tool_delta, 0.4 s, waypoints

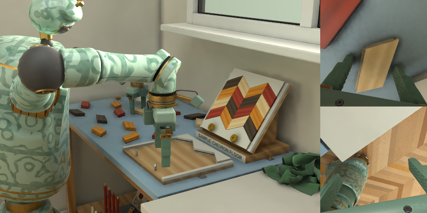R 5 413 985, 0 100 0, 13 0 -99, 110. L -106 614 1987, 1 100 0, 64 0 77, 66. Base. Camera 628, 0 29 96, 100 0 0

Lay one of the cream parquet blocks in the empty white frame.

R500500500 L500500500500500500464 B500500500
